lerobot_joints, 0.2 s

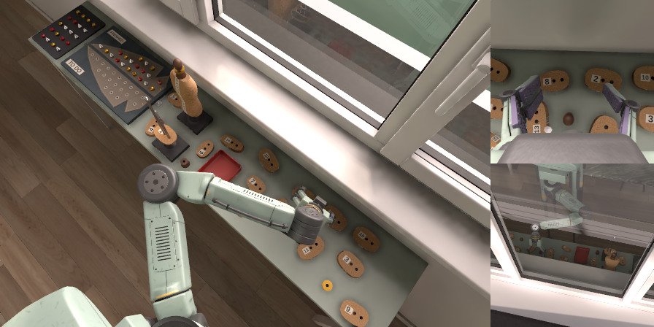R joints -62 97 86 129 -66 -82 -74, 726 8 81, 53 10 -84, 10 -99 -6, 103. Torso joints 611. Base. Camera 400 -32 1006, 27 29 -92, 70 -71 -2
{"j1.pos": -62.4, "j2.pos": 96.8, "j3.pos": 86.5, "j4.pos": 129.0, "j5.pos": -65.6, "j6.pos": -82.1, "j7.pos": -74.3, "grip.pos": 86, "t1.pos": 610.9, "forward.pos": 0.0, "left.pos": 0.0, "turn_left.pos": 0.0}

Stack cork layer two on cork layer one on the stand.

{"j1.pos": -57.1, "j2.pos": 95.7, "j3.pos": 87.0, "j4.pos": 126.0, "j5.pos": -66.2, "j6.pos": -78.7, "j7.pos": -68.3, "grip.pos": 86, "t1.pos": 611.5, "forward.pos": 0.0, "left.pos": 0.0, "turn_left.pos": 0.0}
